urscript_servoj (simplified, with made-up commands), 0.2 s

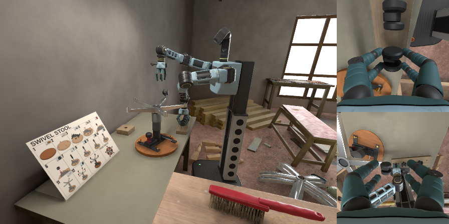R joints 103 2 -81 54 -84 105 -24, 535 3 470, 0 0 -100, -22 -98 0, 58, tips 19 -37 131, 19 37 131, -19 37 131, -19 -36 131. L joints 86 9 -128 101 -104 53 -89, 340 16 98, 0 0 -100, -99 12 0, 36, tips 19 25 130, 19 -27 131, -19 -27 131, -19 26 131. Torso joints 733. Base. Camera 384 1359 670, 6 -94 -34, -100 -7 2
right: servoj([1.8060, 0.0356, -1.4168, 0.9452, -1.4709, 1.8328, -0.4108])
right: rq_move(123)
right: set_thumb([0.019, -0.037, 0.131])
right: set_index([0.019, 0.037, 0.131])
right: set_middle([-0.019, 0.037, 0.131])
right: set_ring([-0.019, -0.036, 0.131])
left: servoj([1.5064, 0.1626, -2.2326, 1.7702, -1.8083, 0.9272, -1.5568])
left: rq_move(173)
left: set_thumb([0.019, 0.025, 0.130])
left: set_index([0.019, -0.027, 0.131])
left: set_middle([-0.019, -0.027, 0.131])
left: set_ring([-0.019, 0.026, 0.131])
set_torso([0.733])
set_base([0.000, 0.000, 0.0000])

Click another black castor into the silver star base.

right: rq_move(124)
right: set_middle([-0.019, 0.038, 0.131])
right: set_ring([-0.019, -0.037, 0.131])
left: servoj([1.5698, 0.2054, -2.1972, 1.8453, -1.7680, 0.9708, -1.5032])
left: rq_move(206)
left: set_thumb([0.019, -0.006, 0.116])
left: set_index([0.019, 0.020, 0.102])
left: set_middle([-0.019, 0.020, 0.103])
left: set_ring([-0.019, -0.020, 0.103])
